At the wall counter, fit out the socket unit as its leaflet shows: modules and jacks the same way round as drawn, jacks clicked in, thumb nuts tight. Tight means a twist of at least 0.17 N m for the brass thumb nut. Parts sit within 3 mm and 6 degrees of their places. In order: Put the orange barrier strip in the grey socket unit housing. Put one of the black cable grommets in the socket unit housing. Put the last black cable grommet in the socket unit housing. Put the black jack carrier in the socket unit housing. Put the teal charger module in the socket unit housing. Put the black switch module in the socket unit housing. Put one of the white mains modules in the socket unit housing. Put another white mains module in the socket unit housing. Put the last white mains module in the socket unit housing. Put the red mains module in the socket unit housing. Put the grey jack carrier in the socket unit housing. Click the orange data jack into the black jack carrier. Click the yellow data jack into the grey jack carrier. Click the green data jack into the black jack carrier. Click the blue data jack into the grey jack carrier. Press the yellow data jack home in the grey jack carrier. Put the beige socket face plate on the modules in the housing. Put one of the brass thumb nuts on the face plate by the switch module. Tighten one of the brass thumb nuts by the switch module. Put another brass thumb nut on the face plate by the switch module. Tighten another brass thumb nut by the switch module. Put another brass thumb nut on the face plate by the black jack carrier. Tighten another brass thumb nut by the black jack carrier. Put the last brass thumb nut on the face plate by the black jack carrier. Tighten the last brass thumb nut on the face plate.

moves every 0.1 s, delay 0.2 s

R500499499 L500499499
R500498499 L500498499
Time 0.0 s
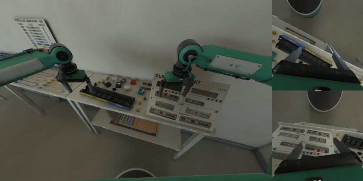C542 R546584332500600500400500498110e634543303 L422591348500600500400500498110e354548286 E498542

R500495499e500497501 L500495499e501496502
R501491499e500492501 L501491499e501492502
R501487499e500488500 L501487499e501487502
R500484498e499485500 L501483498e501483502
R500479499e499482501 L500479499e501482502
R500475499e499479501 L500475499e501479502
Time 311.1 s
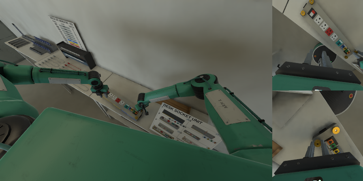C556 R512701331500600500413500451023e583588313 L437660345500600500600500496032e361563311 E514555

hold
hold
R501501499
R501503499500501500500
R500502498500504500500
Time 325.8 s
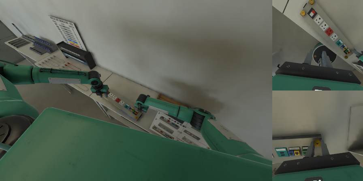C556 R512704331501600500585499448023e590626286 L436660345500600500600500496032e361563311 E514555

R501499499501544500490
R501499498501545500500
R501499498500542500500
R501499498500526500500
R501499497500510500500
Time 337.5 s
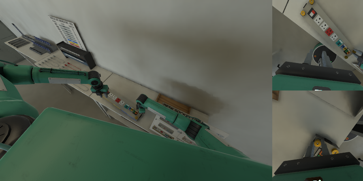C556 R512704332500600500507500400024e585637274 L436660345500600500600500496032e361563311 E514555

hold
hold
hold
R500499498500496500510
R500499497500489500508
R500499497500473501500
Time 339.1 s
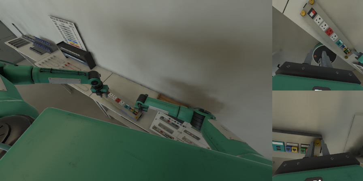C556 R512704331500600500594500465024e591626286 L436660345500600500600500496032e361563311 E514555

R500499499501544500500
R501499499500541500500
R501499498500538500500
R501499498500536500500
R501499498500533500500
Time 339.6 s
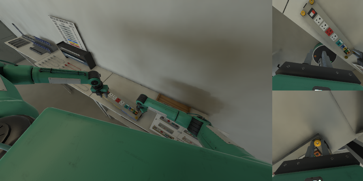C556 R512704332500600500543500410024e588633278 L437660345500600500600500496032e361563311 E514555

R501499498500521500500
hold
hold
hold
R501499499500500500500
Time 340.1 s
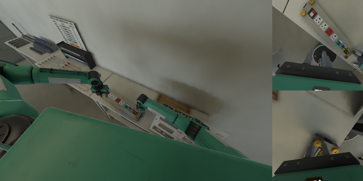C556 R512704332500600500505500400024e585638274 L437660345500600500600500496032e361563311 E514555

hold
hold
hold
R501499499500500500500
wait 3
R501499498500495500510
R501499497500489500508
R501499497500475500500
R501499499500461500500
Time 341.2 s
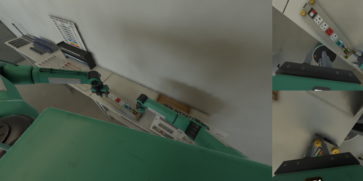C556 R512704332500600500507500400024e585637274 L437660345500600500600500496032e361563311 E514555

R502499500500455500500
R501499499500457500484
R501499498500476500500
R500499498500499500500
R500499498500518500500
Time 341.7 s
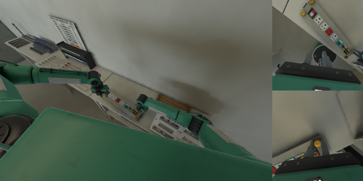C556 R512704332500600500566500425023e589632280 L436660345500600500600500496032e361563311 E514555

R500499498500529500500
R500499498500534500490
R500499498500535500500
R500499498500536500500
R500499498500534500500
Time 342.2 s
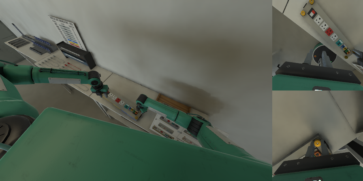C556 R512704332500600500542500409022e587634277 L436660345500600500600500496032e361563311 E514555

R500498497500522500500
hold
hold
hold
R501499498500500500500
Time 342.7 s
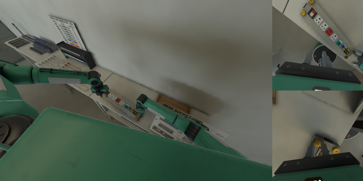C556 R512704332500600500498500400022e584638273 L436660345500600500600500496032e361563311 E514555

hold
hold
hold
R501499498500497500510
R500498497500491500500
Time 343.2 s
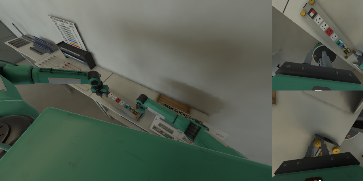C556 R512704332500600500499500400022e584638273 L437660345500600500600500496032e361563311 E514555

R500498498500476500500
R501499499500461500500
R502500500500455501500
R501499499499457501484
R501499499499476500500
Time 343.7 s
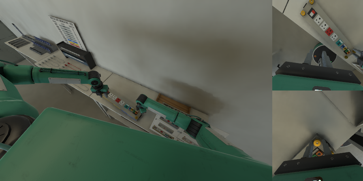C556 R512704332501600500539500408032e586635276 L437660345500600500600500496032e361563311 E514555

R501499498500498500500
R500499498501514500500
R500499498500522500500
R500499498500525500490
R500499498500525500500
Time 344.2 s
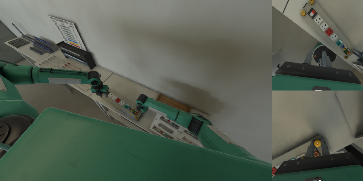C556 R512704332500600500554500416022e588633279 L436660345500600500600500496032e361563311 E514555

R500499498500520500500
R501499499500494500500
hold
hold
hold
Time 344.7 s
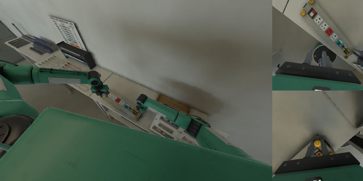C556 R512704332500600500539500408022e587635277 L436660345500600500600500496032e361563311 E514555

hold
R501499499500507500500
R501499499500513500500
R501499499500516500500
R501499499500515500500
R501499498500510500500
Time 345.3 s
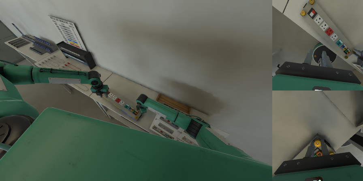C556 R512704332500600500529500404022e586636276 L437660345500600500600500496032e361563311 E514555

hold
hold
R500499498500501500510
hold
hold
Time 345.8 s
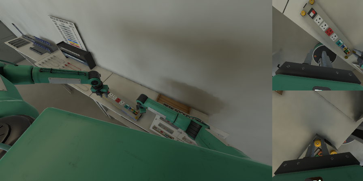C556 R512704332500600500519500402024e586637275 L437660345500600500600500496032e361563311 E514555

hold
R501498500
R501491500
R501480498500500500540
R501466493500500500540
R501455487500500500540
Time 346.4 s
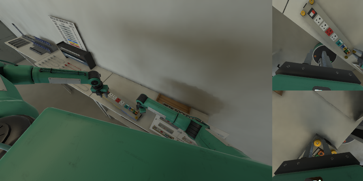C556 R512703332500600500518500402032e586637275 L436660345500600500600500496032e361563311 E514555

R501450477500500500540
R502448468500500500540
R503449464500500500540e516493501
R503450464500500500520e517486510
R502457468e511488510
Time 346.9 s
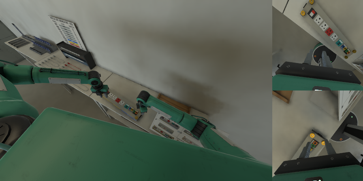C556 R513680323500600500518500402060e592635275 L436660345500600500600500496032e361563311 E514555

R502466474e505493506
R501479483e502495505
R501488490e502493507
hold
hold
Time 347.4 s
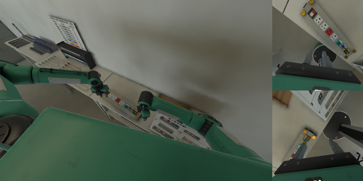C556 R513660309500600501518501402080e598630278 L436660345500600500600500496032e361563311 E514555

hold
hold
hold
hold
hold
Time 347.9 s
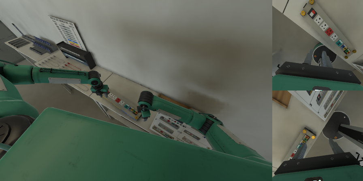C556 R513660308500600500518500402080e598629279 L436660345500600500600500496032e361563311 E514555

hold
hold
hold
hold
hold
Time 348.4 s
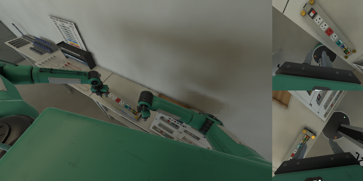C556 R513660308500600500518500402080e598629279 L436660345500600500600500496032e361563311 E514555

done
